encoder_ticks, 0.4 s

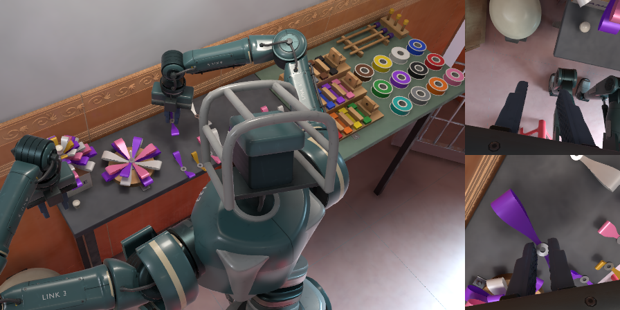R joints 116 25 -119 92 -66 73 -80, 487 -112 859, 0 0 -100, -68 -73 0, 14. L joints 131 73 -109 123 -69 100 -133, 340 305 949, 1 0 -100, -6 -100 0, 35. Torso joints 254. Base. Camera -297 422 1943, 42 -44 -79, -61 -78 11
3364,2335,696,3090,1294,2883,1136,14,3537,2877,806,3451,1259,3187,537,35,254,0,0,2048

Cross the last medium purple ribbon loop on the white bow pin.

3367,2246,788,3049,1316,2950,908,13,3537,2877,806,3451,1258,3187,537,35,254,0,0,2048
